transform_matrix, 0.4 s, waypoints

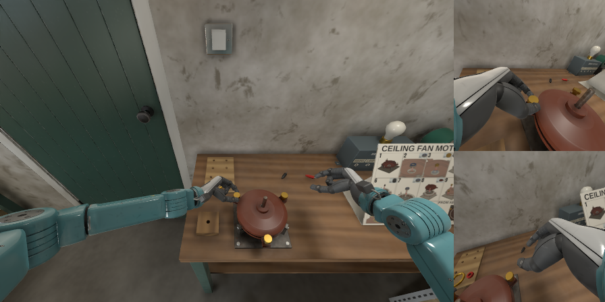R 461 -276 202, 43 63 -65, 82 -57 0, 20, tips 15 22 124, 15 72 125, 6 44 74. L 481 -31 97, -8 -82 -57, -100 9 0, 8, tips 17 -31 124, 16 -64 125, 7 -44 64. Base. Head 0 43. Camera 137 0 631, 73 0 -68, 0 -100 0
right matrix: 0.367 0.823 0.433 0.461 0.531 -0.567 0.629 -0.276 0.764 -0.001 -0.645 0.202; gripper: 0.020; thumb: 0.015 0.022 0.124; index: 0.015 0.072 0.125; middle: 0.006 0.044 0.074
left matrix: -0.050 -0.996 -0.078 0.481 -0.568 0.093 -0.817 -0.031 0.821 0.003 -0.571 0.097; gripper: 0.008; thumb: 0.017 -0.031 0.124; index: 0.016 -0.064 0.125; middle: 0.007 -0.044 0.064
base: 0.000 0.000 0.000
head: -0.002 0.750

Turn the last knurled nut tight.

right matrix: 0.367 0.823 0.433 0.461 0.531 -0.567 0.629 -0.276 0.764 -0.001 -0.646 0.202; gripper: 0.021; index: 0.015 0.071 0.125
left matrix: -0.200 -0.935 -0.293 0.481 -0.534 0.355 -0.768 -0.033 0.822 0.003 -0.570 0.096; gripper: 0.000; thumb: 0.016 -0.045 0.119; index: 0.018 -0.050 0.120; middle: 0.007 -0.045 0.061
head: -0.003 0.748
